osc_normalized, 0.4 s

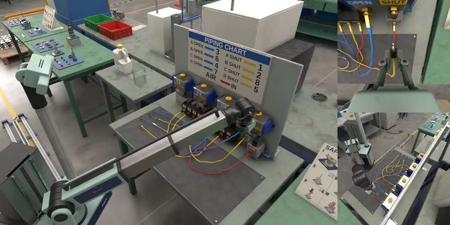R 807 542 244, 13 23 -97, 87 -50 0, 14. Base. Camera 750 -449 1125, -27 75 -61, 95 31 -4

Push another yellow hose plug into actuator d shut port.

[0.065, 0.098, -0.053, -0.004, 0.005, -0.010, 1.00, 0.000, 0.000, 0.000]
